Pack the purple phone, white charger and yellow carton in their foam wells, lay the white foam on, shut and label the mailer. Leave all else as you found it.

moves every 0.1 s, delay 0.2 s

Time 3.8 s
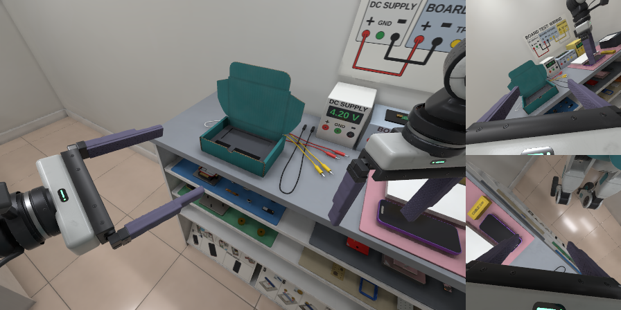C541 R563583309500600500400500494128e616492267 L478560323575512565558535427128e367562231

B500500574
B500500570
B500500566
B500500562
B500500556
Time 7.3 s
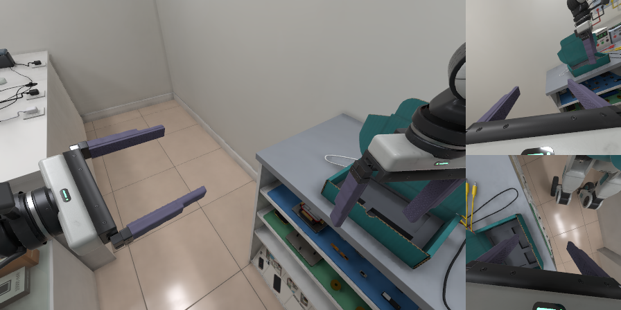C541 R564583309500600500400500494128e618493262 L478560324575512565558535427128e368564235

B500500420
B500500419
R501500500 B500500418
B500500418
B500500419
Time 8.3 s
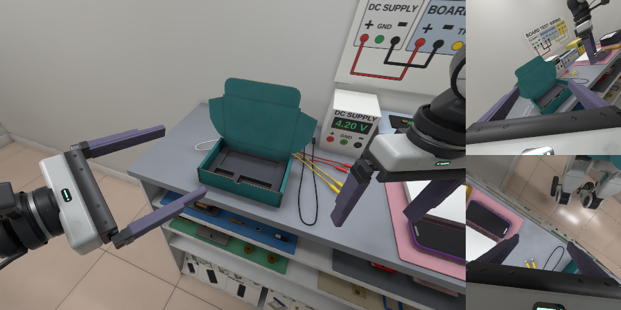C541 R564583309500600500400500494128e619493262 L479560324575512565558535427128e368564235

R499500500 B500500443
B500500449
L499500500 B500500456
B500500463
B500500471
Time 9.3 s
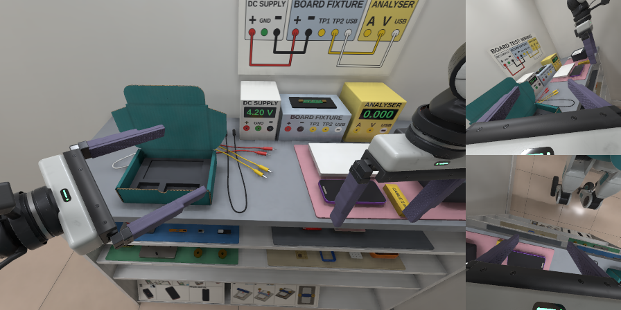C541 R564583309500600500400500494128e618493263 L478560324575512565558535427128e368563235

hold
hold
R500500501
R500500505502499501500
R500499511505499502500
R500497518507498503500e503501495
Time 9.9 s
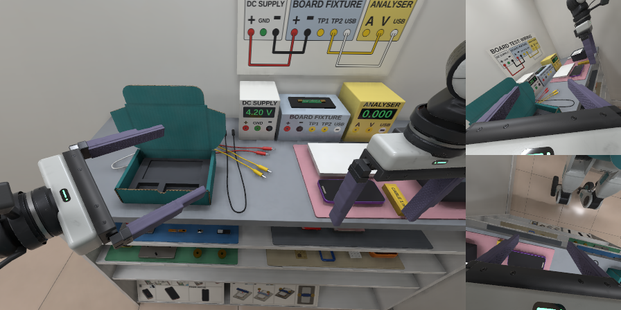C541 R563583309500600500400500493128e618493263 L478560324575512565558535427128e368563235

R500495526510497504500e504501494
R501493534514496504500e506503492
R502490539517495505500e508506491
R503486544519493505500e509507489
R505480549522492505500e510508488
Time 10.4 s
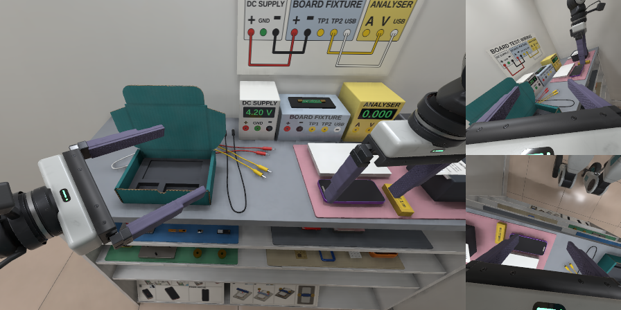C541 R564580325491597522401494486128e621495259 L478560324575512565558535427128e368563235

R507474553525491504500e511510487
R509468554528490502500e511511487
R510462553530489501500e511513486
R512454550532488499500e512515485
R514449546534487496500e513517485
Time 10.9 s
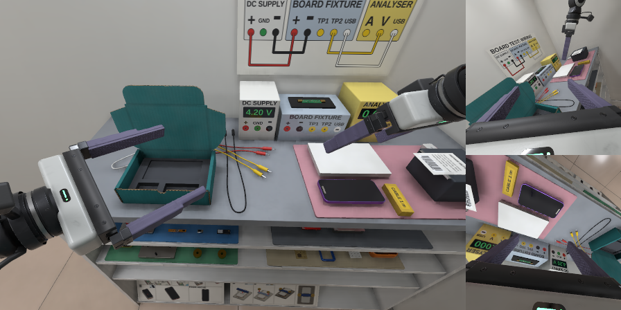C541 R568565353478576561406500466128e627500253 L478560324575512565558535427128e368563235

R514445540536486494500e512519486
R512442531537485492500e512521486
R510441521538485489500e512524487
R508444511539486487500e511526490
R504448501539486485500e511530491
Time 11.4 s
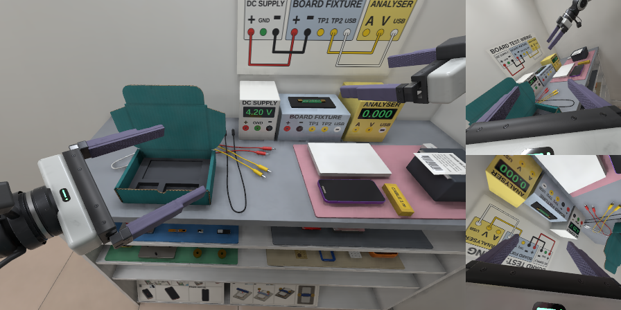C541 R574538371465534587418534454128e632508247 L478560324575512565558535427128e368563235

R497455490539485483500e510533493
R492463481539485482500e508533496
R487473472539484480500e507535498
R482483465539484479500e505533500
R478493459540484478500e503530503
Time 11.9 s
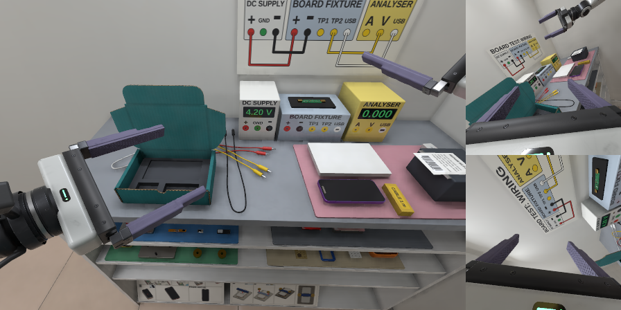C541 R573514367442485580449583479128e636521243 L478560324575512565558535427128e368563235

R477502455541484476500e501529506
R479510457540486474500e500528507
R483518463538488473500e499525510
R487524470535489473500e497522513
R491530477532490473500e496519515
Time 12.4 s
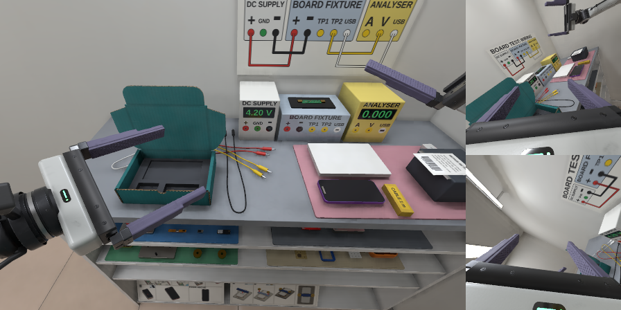C541 R561516344411475538494589546128e637540246 L478560324575512565558536427128e368563235

R495536483530490474500e496515514
R498539488527490474500
R501541492524490475500
R505542496521490476500
R509540499518491476500
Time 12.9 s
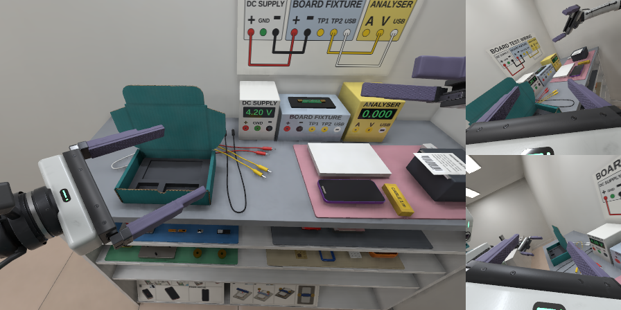C541 R558535335401508514516548586128e635548254 L478560324575512565558535427128e368563235

R511538502515491477500e494503517
R513535503513491478500e494500517
R515531504511492480500
R516527504509492482500
R516523505507493483500
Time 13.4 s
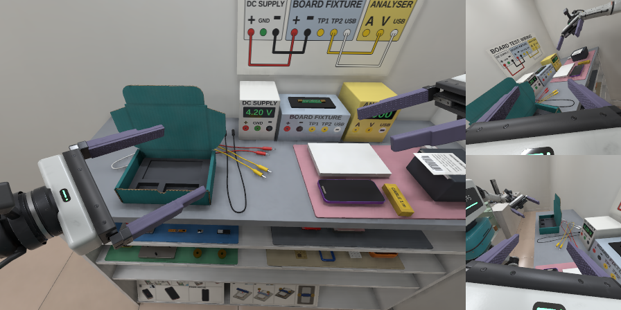C541 R565554336411545505513515598128e632550262 L478560324575512565558535427128e368563235

R515519505506494485500
R514515504505495487500
R512512503503496489500
R510509503502497492500
R508507502502498494500
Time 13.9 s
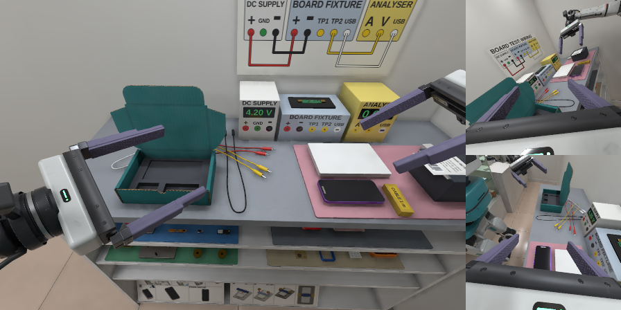C541 R572564338424565502504502600128e629550268 L478560324575512565558535427128e368563235

R505504501501498496500
R503502500
R501500500500500499500
R500500500
hold
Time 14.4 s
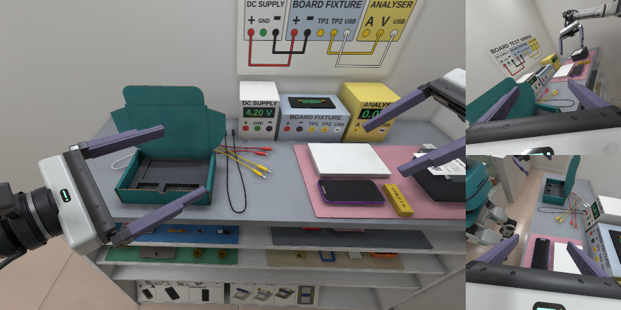C541 R575566339429571500501500600128e628549270 L478560324575512565558535427128e368563235

hold
R500509500500500500488 L490501500497499501491
R500517500500500500469 L479501499493498501473
R500518500 L475501497492498502500
R500516500 L475502497492498502500
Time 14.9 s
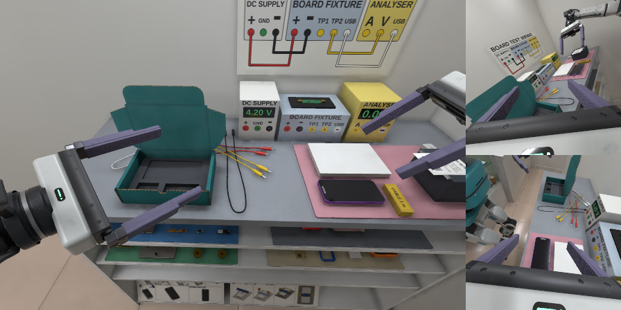C541 R575569339430571500501500600128e629549270 L475560324574515566559534426128e367560234

R500516500 L474502498492497502500
R500514500500500500488 L476501498492497502481
R500511500 L480500498494498501500
R500508500 L482501499495498501500
R500507500 L482501500495499501500
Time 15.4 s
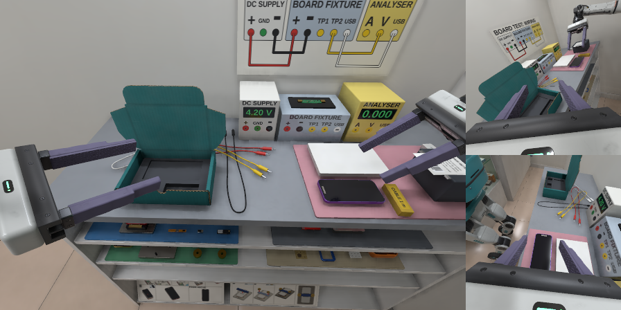C541 R575578339429571500501500600085e629552267 L461561322570528566561524425082e363529223

R500506500 L483501499495499501500
R500506500 L485500497495499501500
R501506500 L479502497493498502481
L466502496489497502500
L455502495486496503463
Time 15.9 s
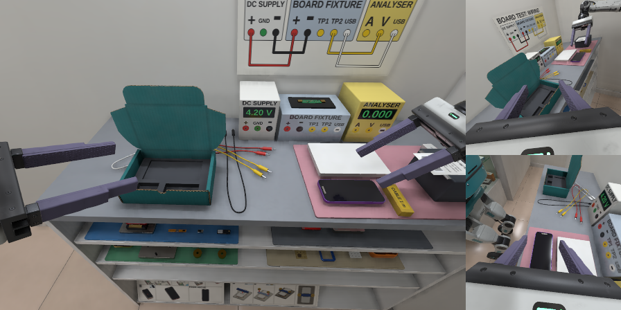C541 R575581339429571500501500600085e629553266 L451561321567536565563518425082e364525216

L452502494485496503500
L455502495485496503460e506485488
L465502496488496503475e505487495
L477502497492497502500
L489501498
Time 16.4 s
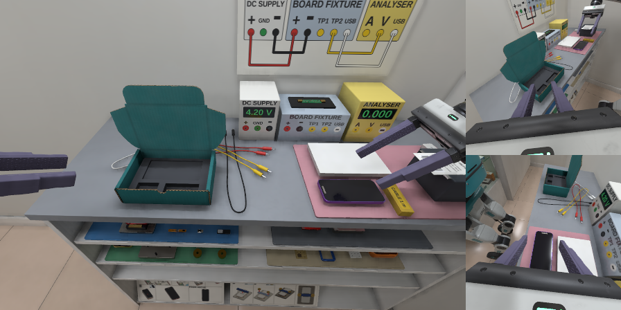C541 R575581339429571500501500600085e630553266 L428562318560555558568502427036e367517207

hold
hold
R497509501501500500503
R495519502501500500494
R494526503
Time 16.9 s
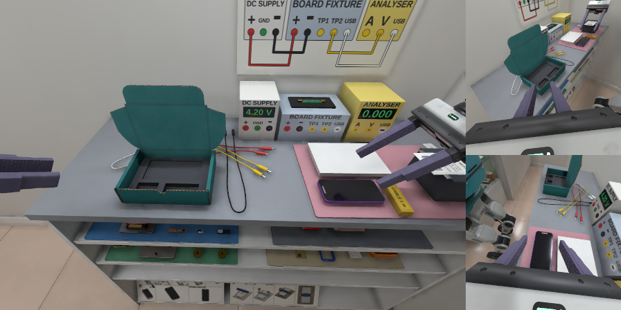C541 R575583339429571501501500600085e630553266 L425562318559557557569500428036e368517207

R493529503500501500492
R494527502
R495523502
R496520501
R497517501
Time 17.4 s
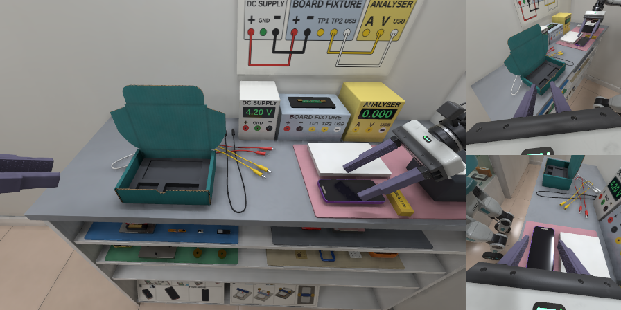C541 R572597340429571501502500600077e629557265 L425562318559557557569500428036e368517207

R499509500
hold
hold
R500500500
R500500500500500500460
R500500500500500500460
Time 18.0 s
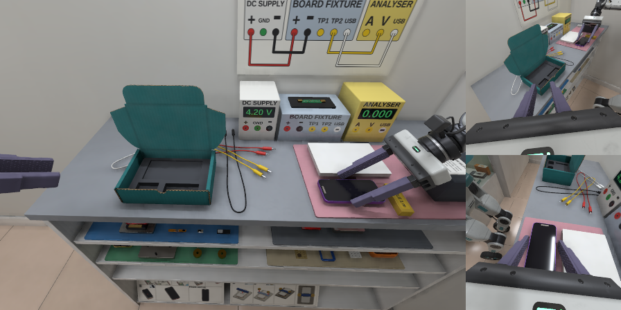C541 R571601341429571502502499600077e628559265 L425562318559557557569500428036e368517207

R500500500500500500460
hold
R500500500500500500490
R500500500500500500490
R500500500500500500490
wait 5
R500488498
R499475496
R496463495500500500500
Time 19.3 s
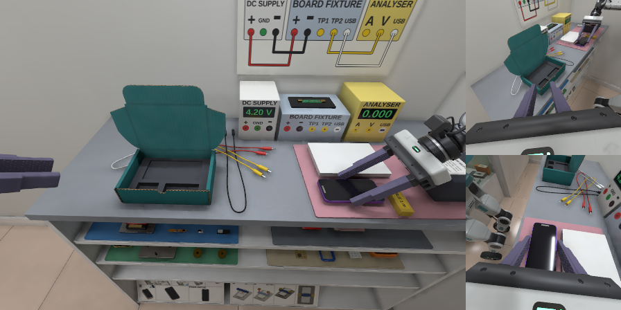C541 R571601340429571501502500600071e628559265 L425562318559557557569500428036e368517207

R490459495
R475465497
R459476500
R450487503
R447495504
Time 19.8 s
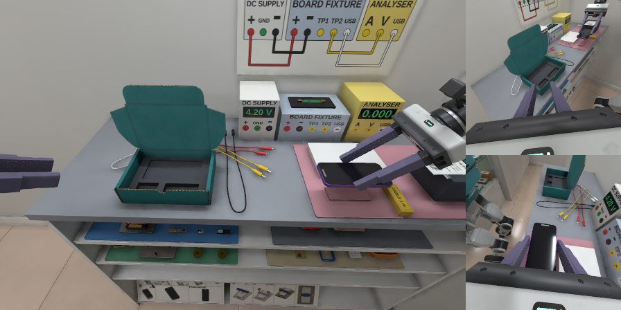C541 R560582339430571501502500600071e628555268 L425562318559557557569500428036e368517207

R445498505
R445498505
R445498505
R446499504
R446498504
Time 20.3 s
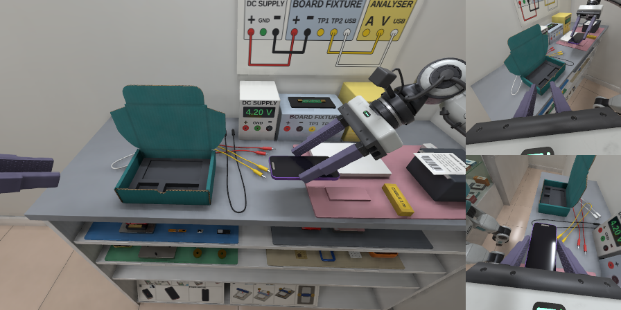C541 R531580341430571501502500600071e617560282 L425562318559557557569500428036e368517207

R445498505
R445498505
R446498505500501501500
R446498505
R446499505
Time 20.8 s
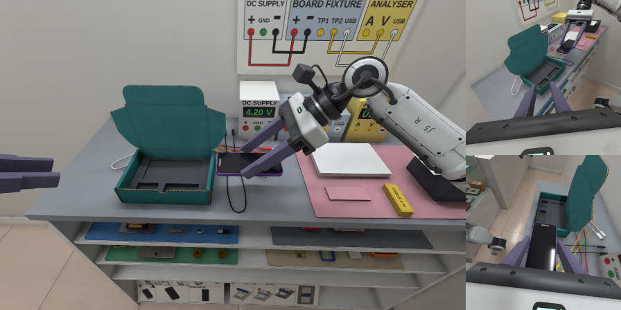C541 R501580343429571501502500600071e599562296 L425562318559557557569500428036e368517207

R446499504
R446499505
R447503507
R449509508
R459520510
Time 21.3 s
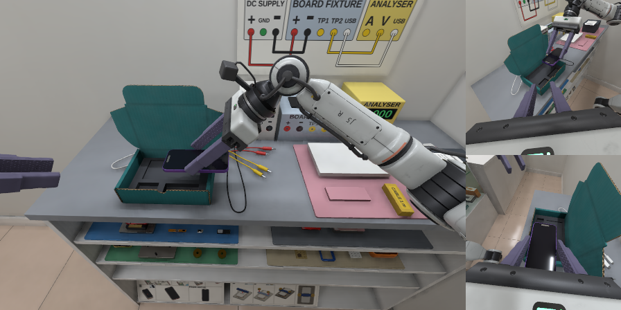C541 R474580346429571501502500600071e581561305 L425562318559557557569500428036e368517207

R470529512
R485531509
R495526504
R501515501
R501505500
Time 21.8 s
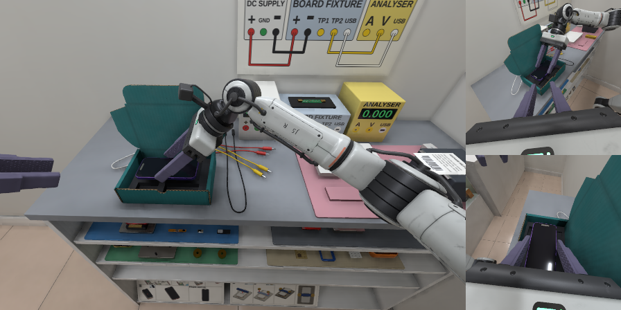C541 R457592350429571501502500600071e564562307 L425562318559557557569500428036e368517207

hold
hold
R501502500
R501504500
R501506500500501500500
R501505499
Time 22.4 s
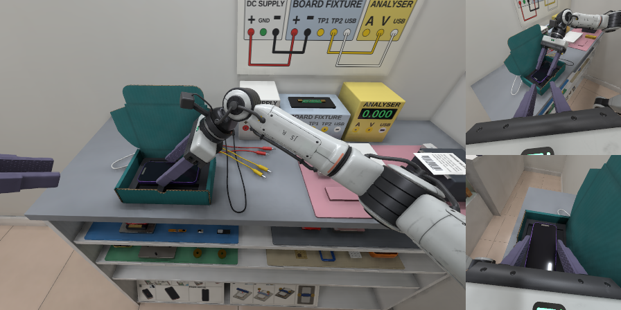C541 R457595350429571502502500600071e564565306 L425562318559557557569500428036e368517207

R500503499
hold
R500499500
hold
hold
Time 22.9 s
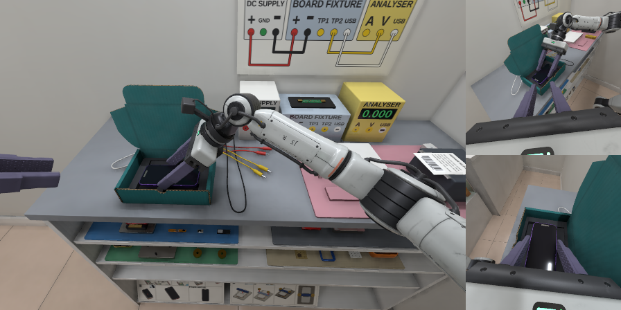C541 R457597350429571502503500600071e565566306 L425562318559557557569500428036e368517207

hold
R500500500500500500514
R500500500500500500507
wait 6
R501499500504500499500
R501497500508500499500
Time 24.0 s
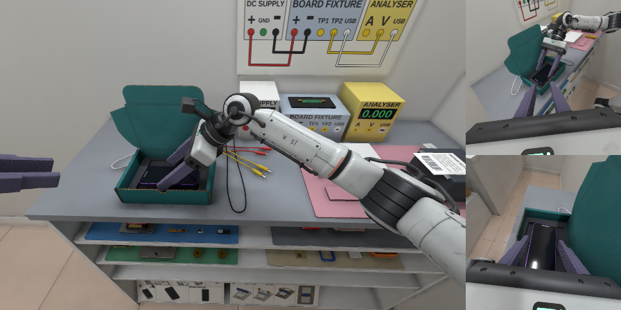C541 R457597350429571502503500600078e565566306 L425562318559557557569500428036e368517207

R501496501510500500500
R500496501510500500500
R500496501509500500500
R501496501508500500492
R501499502
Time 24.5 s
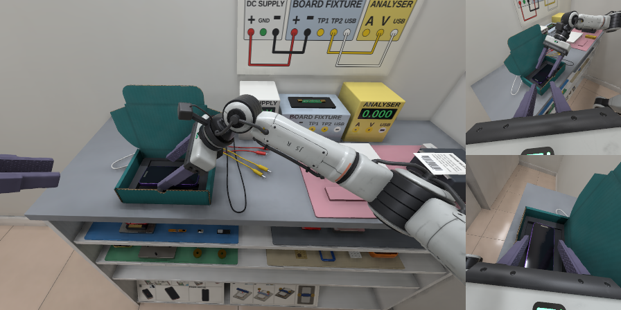C541 R457595350430570514503483599078e569566306 L425562318559557557569500428036e368517207

R500501505501500500484
R500501506
R500500506500500500476
R500500506
R500501506
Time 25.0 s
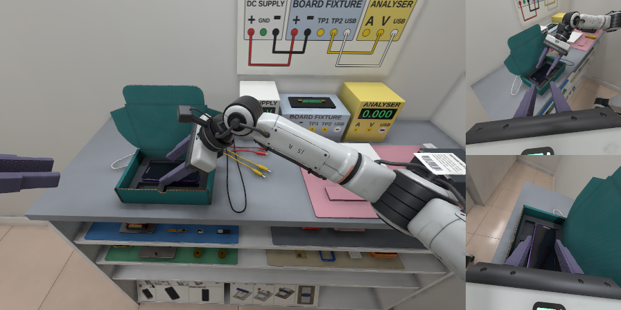C541 R458595352430569517503479598054e569566306 L425562318559557557569500428036e368517207

hold
hold
hold
R500490499
R501480496
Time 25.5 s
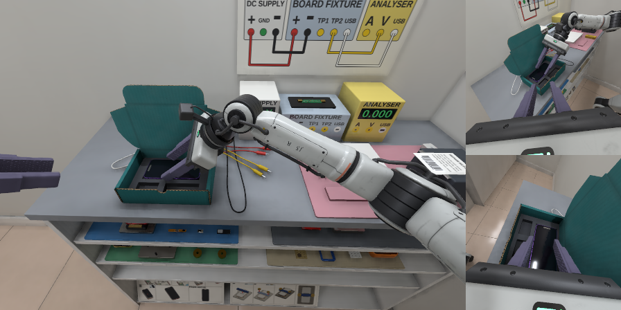C541 R458595354430569517503479598054e568565306 L425562318559557557569500428036e368517207

R506472488
R512470480
R523470479500502500500
R533473483499505500503
R544482493498508500500
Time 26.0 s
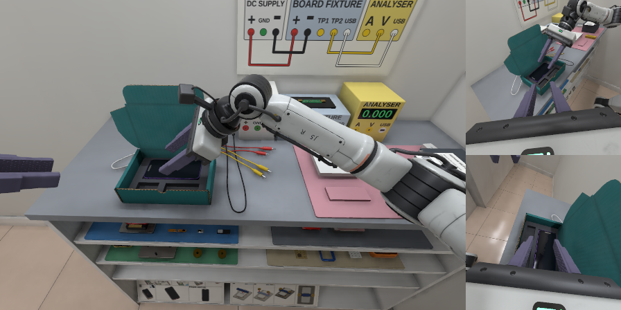C541 R461583348430569517504479598054e572561307 L425562318559557557569500428036e368517207

R550492503497511500500
R553497509497512500500
R553498511497512500503
R553500511497512500503
R553500511497512500497
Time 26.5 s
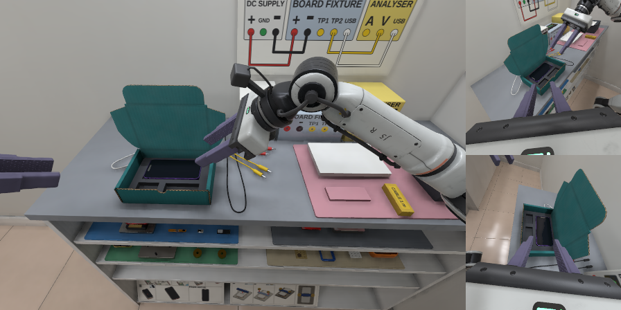C541 R489575348434569529524483595054e596559299 L425562318559557557569500428036e368517207

R553499511497513500500
R553499511497513500500
R554498511497512500500
R553498511497512500500
R553499511498512500500
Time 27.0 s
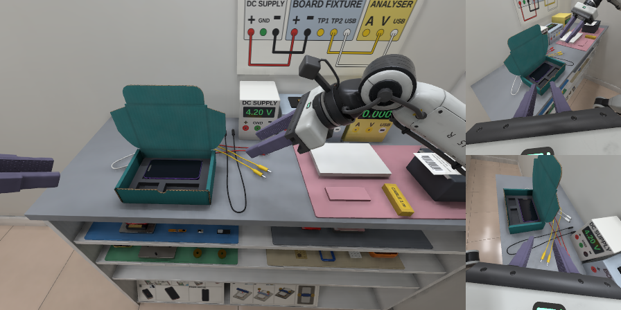C541 R516575353441571539544487589051e611557290 L425562318559557557569500428036e368517207

R553499511498513500503
R554499510497513500500
R554499510497513500497
R554499511497512500500
R554498511497512500500
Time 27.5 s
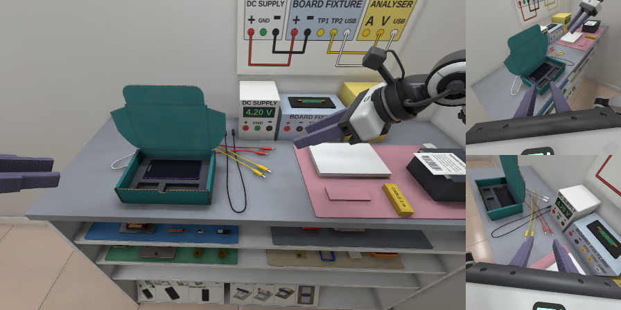C541 R548574360452573550566492575053e626552273 L425562318559557557569500428036e368517207

R553498510498513500500
R553499510498513499500
R554499510497513499500
R554499510497512500500
R554499510498512500503
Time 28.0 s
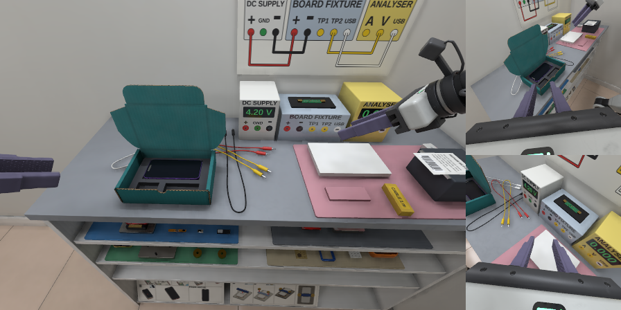C541 R577573365465575556582496558048e632547264 L425562318559557557569500428036e368517207

R554499510498513500500
R554498509498513500500
R554498509498513500494
R554499509497513500500
R554499510497513499493
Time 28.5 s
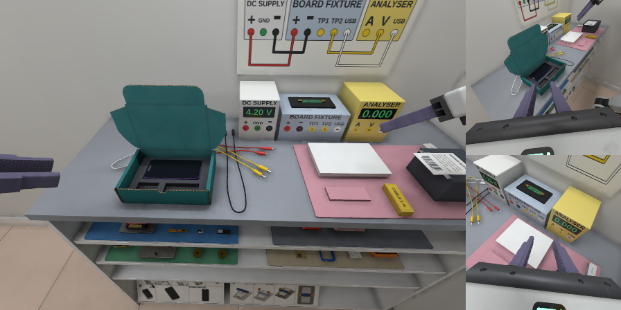C541 R607572370477577559593499537051e633545260 L425562318559557557569500428036e368517207

R554499510498513499500
R554499509498513499500
R554499509498513500500
R552501509498512500500
R544510508498511499500
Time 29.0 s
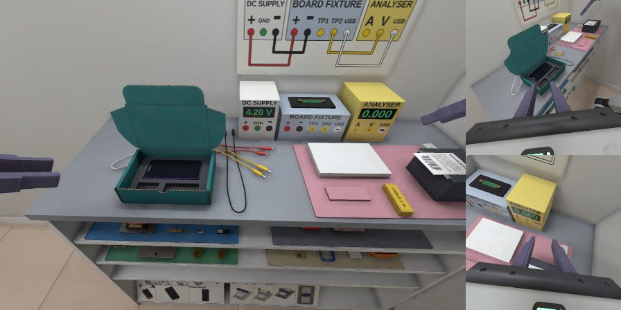C541 R636572375491580559599501515044e631544266 L425562318559557557569500428036e368517207

R533519506498509499500
R520524504
R509524501500502499500
R502515500
hold
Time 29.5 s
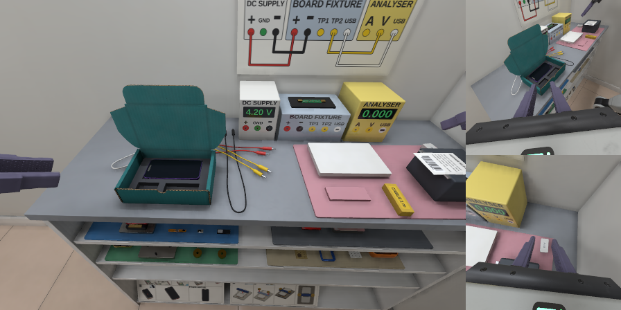C541 R652581378498582557600501502044e628546271 L425562318559557557569500428036e368517207

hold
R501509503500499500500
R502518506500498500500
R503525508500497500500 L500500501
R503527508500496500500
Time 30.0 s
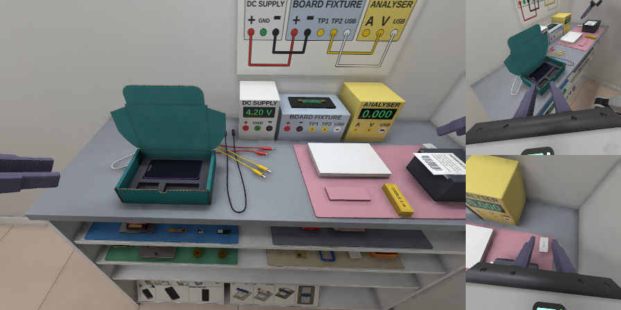C541 R652585378498582557600500503044e628547271 L425562318559557557569500428036e368517207

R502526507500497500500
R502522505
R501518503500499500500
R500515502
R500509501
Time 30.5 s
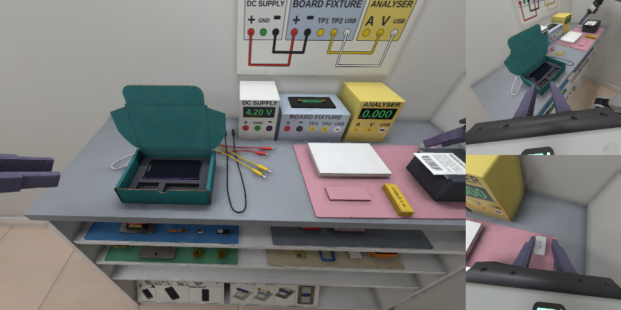C541 R653599382495582557600501508044e624551276 L425562318559557557569500428036e368517207

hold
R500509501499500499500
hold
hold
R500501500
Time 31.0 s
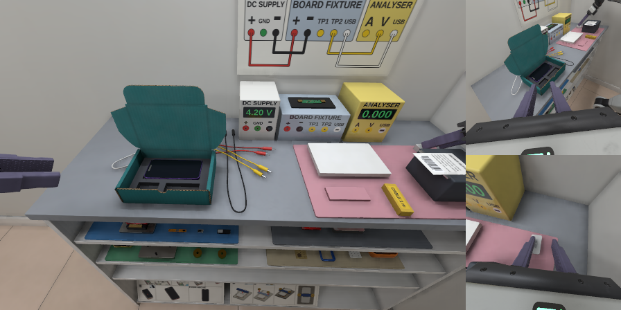C541 R654599383494581558600501508044e625551277 L425562318559557557569500428036e368517207

R499495500
R493491500
R488491500
R488499500
R491508500
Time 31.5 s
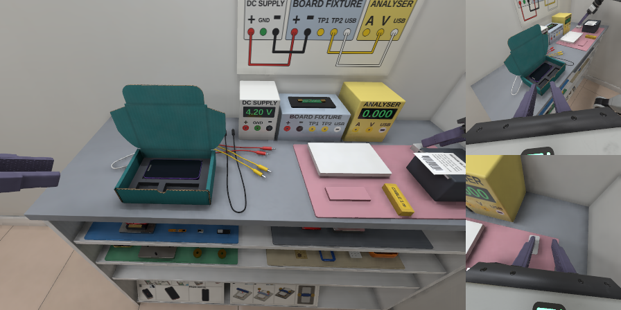C541 R651597382495582557600500508044e625551276 L425562318559557557569500428036e368517207

R495512500
R499512499
R500509500
hold
hold
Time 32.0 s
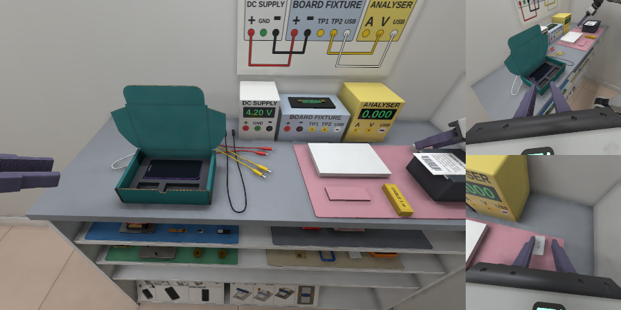C541 R648599383495581558600501508044e626552273 L425562318559557557569500428036e368517207

R500503500
R500498500
R500492500
R498487500500500499506
R494488500
R491492500
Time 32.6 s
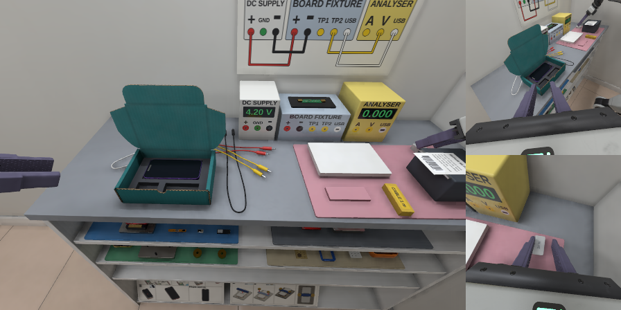C541 R648597382495582557600500508044e626551273 L425562318559557557569500428036e368517207

hold
R499499499
hold
hold
hold
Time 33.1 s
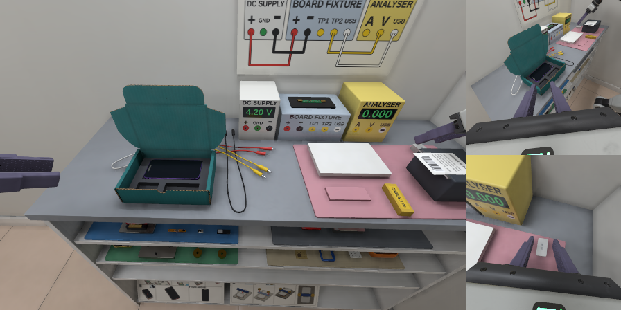C541 R646594382495582557600500508050e627551272 L425562318559557557569500428036e368517207

hold
R500507501500500501497
R500514501500499501490
R500517500500499500500
R500515499
R500509500500500500494
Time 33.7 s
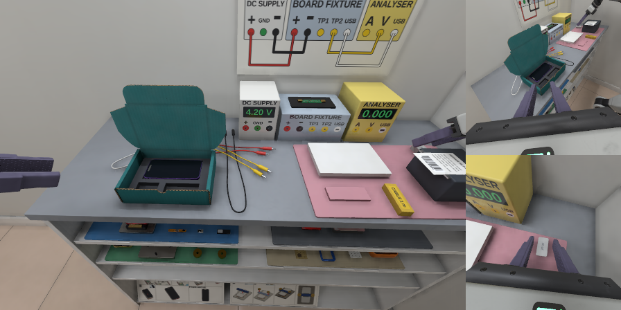C541 R646598382494582557600501509050e626552273 L425562318559557557569500428036e368517207

R500503500
hold
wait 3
R500500500500500500492
hold
hold
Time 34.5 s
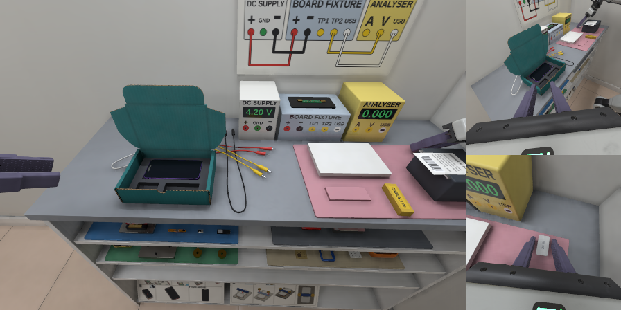C541 R645601382494582557600501509043e626553272 L425562318559557557569500428036e368517207

R500500500500500500492
hold
R500500500500500500492
hold
hold
